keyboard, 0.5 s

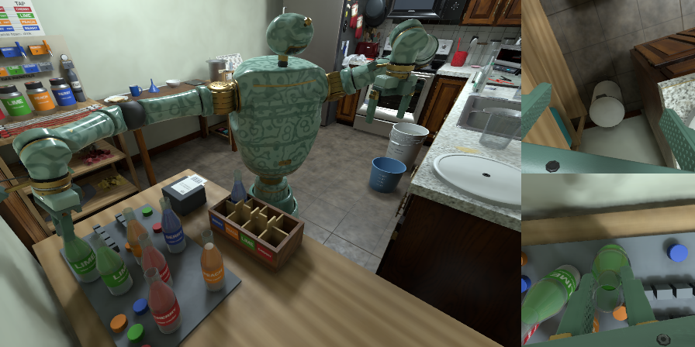R -467 438 405, -11 98 -17, -85 0 53, 26. L 385 266 722, 0 100 0, 94 0 34, 110. Base. Camera 615, 0 55 83, 100 0 0

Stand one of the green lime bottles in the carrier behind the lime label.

R> d18 r57 w72 x10
